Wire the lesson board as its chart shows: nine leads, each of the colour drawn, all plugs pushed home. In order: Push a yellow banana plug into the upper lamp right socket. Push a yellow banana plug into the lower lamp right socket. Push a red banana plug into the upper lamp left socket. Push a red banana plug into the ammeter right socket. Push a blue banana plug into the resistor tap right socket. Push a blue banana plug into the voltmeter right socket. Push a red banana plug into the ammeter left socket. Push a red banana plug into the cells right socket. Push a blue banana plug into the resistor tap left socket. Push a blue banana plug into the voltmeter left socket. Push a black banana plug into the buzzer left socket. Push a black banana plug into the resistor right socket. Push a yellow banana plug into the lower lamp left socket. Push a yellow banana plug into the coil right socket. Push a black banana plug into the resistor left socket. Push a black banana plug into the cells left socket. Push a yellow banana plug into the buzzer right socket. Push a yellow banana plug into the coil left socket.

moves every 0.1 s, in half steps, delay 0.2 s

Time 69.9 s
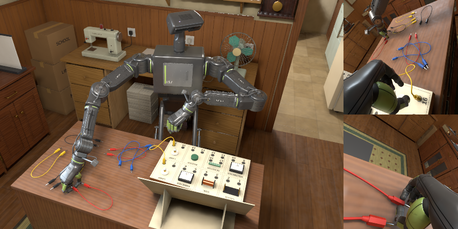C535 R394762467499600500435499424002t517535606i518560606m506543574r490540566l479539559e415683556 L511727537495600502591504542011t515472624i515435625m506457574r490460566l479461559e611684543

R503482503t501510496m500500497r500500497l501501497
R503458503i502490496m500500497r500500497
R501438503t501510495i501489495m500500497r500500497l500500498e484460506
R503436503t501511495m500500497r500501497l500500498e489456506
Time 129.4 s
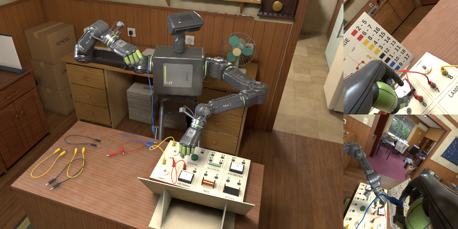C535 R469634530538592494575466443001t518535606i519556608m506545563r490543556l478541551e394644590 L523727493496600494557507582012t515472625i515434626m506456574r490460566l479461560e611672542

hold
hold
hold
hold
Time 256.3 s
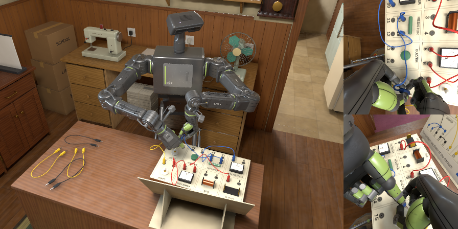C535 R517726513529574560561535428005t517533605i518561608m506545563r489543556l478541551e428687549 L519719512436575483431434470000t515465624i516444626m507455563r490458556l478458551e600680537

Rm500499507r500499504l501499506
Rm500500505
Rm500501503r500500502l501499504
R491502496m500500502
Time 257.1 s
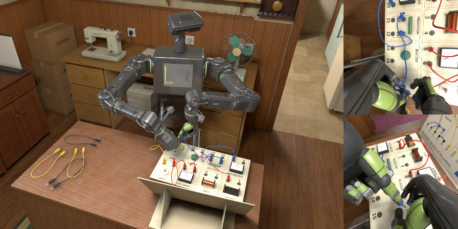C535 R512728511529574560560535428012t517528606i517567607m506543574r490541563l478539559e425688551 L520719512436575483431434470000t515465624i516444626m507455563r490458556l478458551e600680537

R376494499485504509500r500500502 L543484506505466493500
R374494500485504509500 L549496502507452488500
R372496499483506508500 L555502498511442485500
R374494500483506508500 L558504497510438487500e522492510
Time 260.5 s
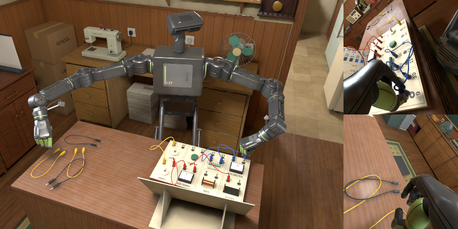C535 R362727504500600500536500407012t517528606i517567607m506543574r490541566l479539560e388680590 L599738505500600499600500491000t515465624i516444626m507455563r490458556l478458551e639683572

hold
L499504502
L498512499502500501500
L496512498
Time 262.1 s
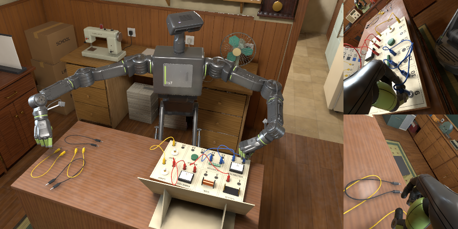C535 R363727504500600500536500407012t517528606i517567607m506543574r490541566l479539560e388680590 L598744504500600500600500491001t514465624i516444626m507455563r490457556l478458551e638685570

L503520503
L503524503
L503528503
L504526502
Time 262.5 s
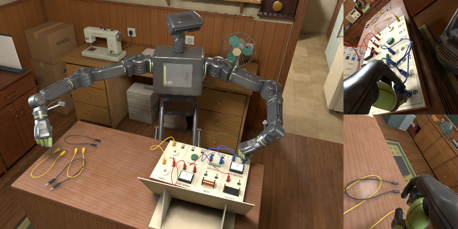C535 R363727504500600500536500407012t517528606i517567607m506543574r490541566l479539560e388680590 L598746504499600499600501491001t514465624i516444626m507455563r490457556l478458551e638685570

L506526502
hold
hold
L503512503
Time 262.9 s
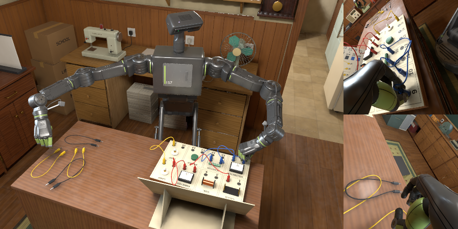C535 R363727504500600500536500407012t517528606i517567607m506543574r490541566l479539560e388680590 L598746504499600499600501491000t514465624i516445626m507455563r490457556l478458551e638686570

L501502503
L502498501t502483494i503518492m500500502r500501502l500500501
L502496501t501496498i500503497m500502507r500502506l500501503
Lt501505500i499492499m500501507l501503506
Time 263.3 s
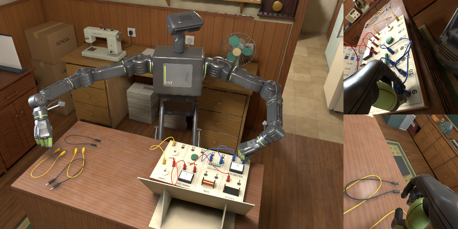C535 R363727504500600500536500407012t517528606i517567607m506543574r490541566l479539560e388680590 L598746504499600500600501491001t514465624i516444626m507455563r490458556l478458551e638685570

L499496502t501506501i499491500m500501504l501502506
Lt501506501i499491501m500500502r500500502
L501492503i500495500m499500502r500500502l500500503
L501470503t500501500i500499500r500500502
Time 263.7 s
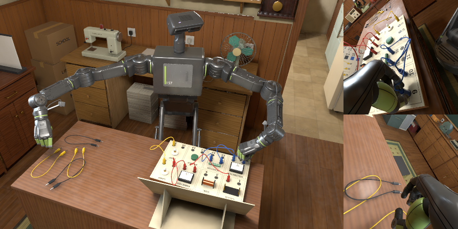C535 R363727504500600500536500407012t517528606i517567607m506543574r490541566l479539560e388680590 L598745504500600500600500491010t515471625i515435625m507456570r490459562l479461558e638685570

L500442500m500500502r500500502
L500418500m500500502r500500502
L501408503e504468500
L501422503m500500502
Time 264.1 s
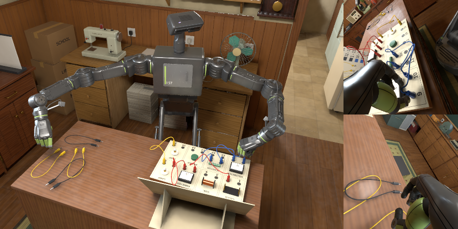C535 R363727504500600500536500407012t517528606i517567607m506543574r490541566l479539560e388680590 L598734504500600500600500491012t515472625i515434626m506456573r490459565l478461560e639682571

L502444501
L502472501
hold
L499498502
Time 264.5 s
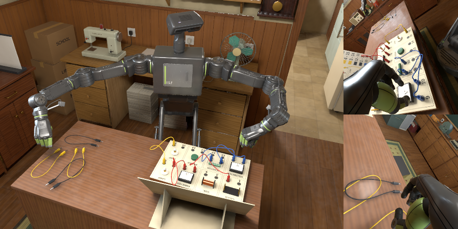C535 R363727504500600500536500407012t517528606i517567607m506543574r490541566l479539560e388680590 L598722504500600500600500491012t515472625i515434626m506456574r490459565l478461560e639678570

hold
hold
B497495504
B493487512
B488478521
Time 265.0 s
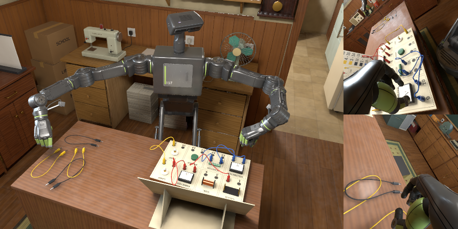C535 R363727504500600500536500407012t517528606i517567607m506543574r490541566l479539560e388680590 L598722505499600500600501492012t515472625i515434626m506456575r490459565l478461560e639678571

L495494507 B483469529
B479461536
B476454542
B474449547
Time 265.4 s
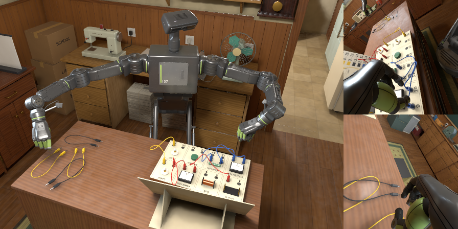C535 R361726499500600500544500410012t517528606i517567607m506543574r490541566l479539560e379680587 L596722520499600500600501500012t515472625i515434626m506456575r490459565l478461560e631678590

B472445551
B471442554
B471441554
B470440554
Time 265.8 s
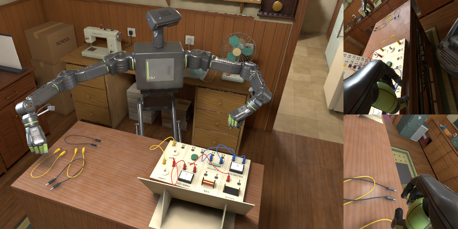C535 R359726490500600500557500418012t517528606i517567607m506543574r490541566l479539560e363680580 L588722547500600500599500515012t515472625i515434626m506456575r490459565l478461560e611678621

B471443552
B473447549
B475452545
B478458539
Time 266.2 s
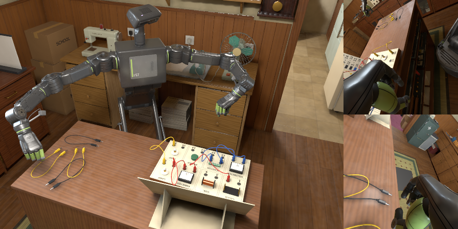C535 R357727480500600500570500428012t517528606i517567607m506543574r490541566l479539560e348680569 L574721573500600499595500531012t515472625i515434626m506456575r490459565l478461560e586678649

B482465532
B486473525
B491483517
B496492508
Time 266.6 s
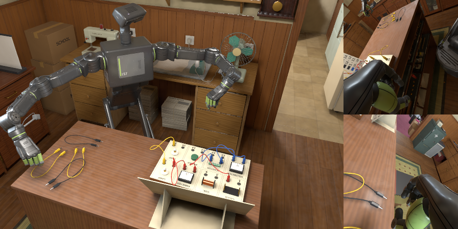C535 R358727473500600500577500436012t517528606i517567607m506543574r490541566l479539560e339680561 L563721588500600499591500541012t515472625i515434626m506456575r490459565l478461560e568678666

hold
hold
hold
hold
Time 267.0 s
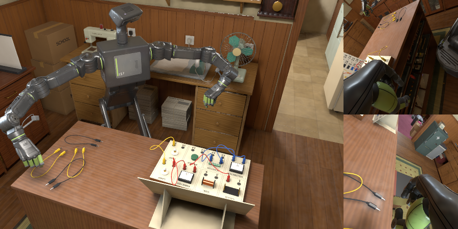C535 R359727472500600500578500437012t517528606i517567607m506543574r490541566l479539560e338680560 L563722590500600500591501542012t515472625i515434626m506456575r490459565l478461560e565678668

hold
hold
hold
hold
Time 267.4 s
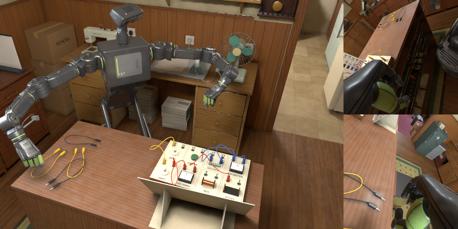C535 R358727472500600500578500437012t517528606i517567607m506543574r490541566l479539560e338680560 L562722590500600500591500542012t515472625i515434626m506456575r490459565l478461560e565678668

hold
R504526502
R506558502
R506582501500498500500
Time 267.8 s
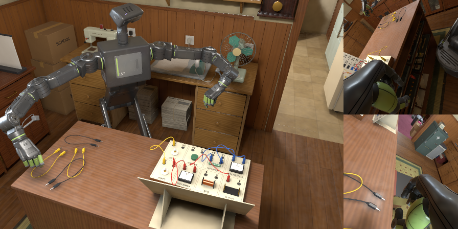C535 R359729472500600500578500437012t517528606i517567607m506543574r490541566l479539560e338681560 L563722590500600500591500542012t515472625i515434626m506456575r490459565l478461560e565678668

R506590501
R506580502
R501554503
R499526502
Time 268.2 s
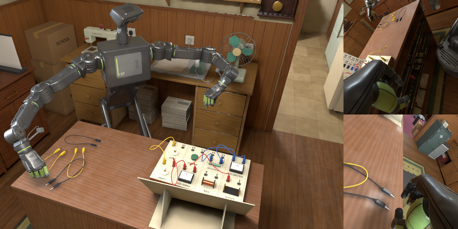C535 R360748472500600500578500438012t517528606i517567607m506543574r490541566l479539560e342688559 L563722590500600500591500542012t515472625i515434626m506456575r490459565l478461560e565678668

hold
hold
hold
R495510491
R490522478
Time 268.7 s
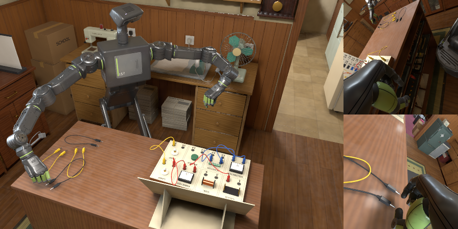C535 R360751472500600500578500438012t517528606i517567607m506543574r490541566l479539560e343690558 L563722590500600500591500542012t515472625i515434626m506456575r490459565l478461560e565678668

R494524480
R499516493e590492458
Re553490479
R500498504501500503500
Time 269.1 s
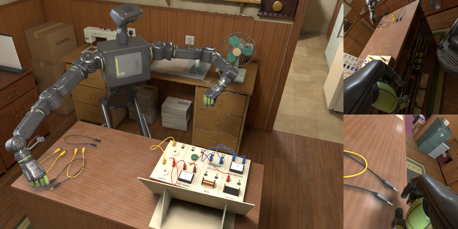C535 R359756468501600500578499438012t517528606i517567607m506543574r490541566l479539560e360691549 L563722590500600500591500542012t515472625i515434626m506456575r490459565l478461560e565678668

hold
hold
hold
R495504496494502504500e459518519
